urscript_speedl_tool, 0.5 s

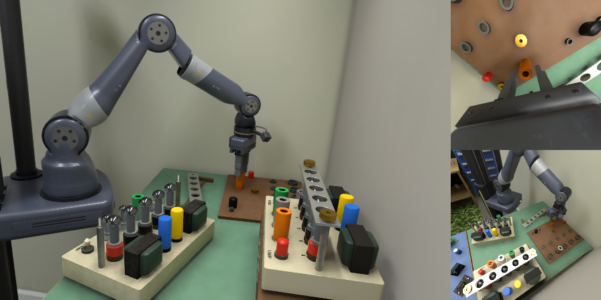R 79 383 1046, 0 100 0, -43 0 -90, 41. Base. Camera 1255, 2 29 96, 100 -7 0

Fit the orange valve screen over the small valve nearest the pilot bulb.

speedl(in_tool([-0.001, 0.000, 0.036, 0.00, 0.00, 0.00]), a=5)
rq_move(161)
set_base([0.000, 0.000, 0.000])
